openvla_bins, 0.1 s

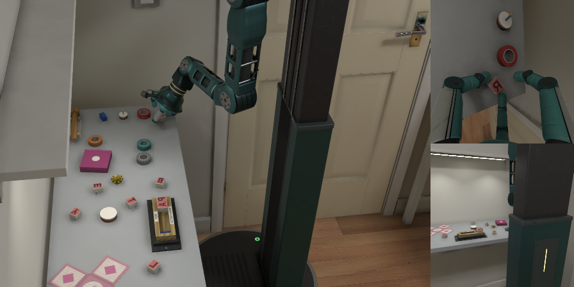R -195 -110 2092, -39 35 85, 42 -75 50, 48, tips 0 -33 152, 28 16 152, -28 16 152. Base. Camera 1258, 3 -78 -62

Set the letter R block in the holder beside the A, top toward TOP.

128 128 129 128 128 128 83 128 128 128 128 128 128 128 128 128 128 128 128
